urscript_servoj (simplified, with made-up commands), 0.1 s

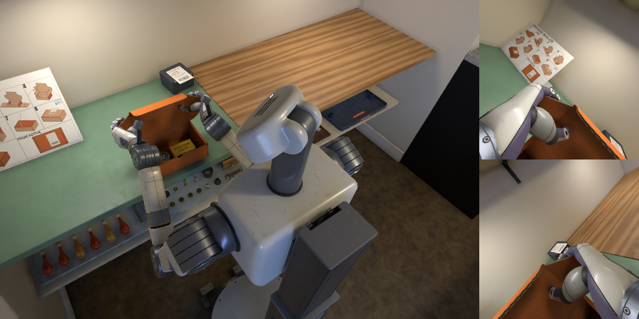R joints 23 -4 -23 106 -32 -59 111, 673 -65 1025, 83 50 -26, 52 -85 1, 47, tips 15 16 124, 21 78 125, 4 78 125, -12 79 122, -28 84 108. L joints 22 7 -13 109 -10 -54 99, 681 153 1025, 77 -57 -27, -60 -80 0, 46, tips 14 -16 124, 21 -78 125, 4 -78 125, -12 -78 122, -28 -84 108. Torso joints 683. Base. Camera -243 343 1873, 51 -38 -77, -57 -82 3
right: servoj([0.4015, -0.0685, -0.4043, 1.8446, -0.5658, -1.0338, 1.9392])
right: rq_move(130)
right: set_thumb([0.015, 0.016, 0.124])
right: set_index([0.021, 0.078, 0.125])
right: set_middle([0.004, 0.078, 0.125])
right: set_ring([-0.012, 0.079, 0.122])
right: set_little([-0.028, 0.084, 0.108])
left: servoj([0.3852, 0.1176, -0.2207, 1.9036, -0.1737, -0.9424, 1.7327])
left: rq_move(132)
left: set_thumb([0.014, -0.016, 0.124])
left: set_index([0.021, -0.078, 0.125])
left: set_middle([0.004, -0.078, 0.125])
left: set_ring([-0.012, -0.078, 0.122])
left: set_little([-0.028, -0.084, 0.108])
set_torso([0.683])
set_base([0.000, 0.000, 0.0000])

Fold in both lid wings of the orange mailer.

right: servoj([0.4269, -0.1160, -0.4856, 1.7901, -0.7456, -1.1336, 2.0874])
right: rq_move(128)
right: set_little([-0.027, 0.080, 0.109])
left: servoj([0.3864, 0.0553, -0.2976, 1.9029, -0.4035, -1.0142, 1.8810])
left: set_little([-0.028, -0.079, 0.109])
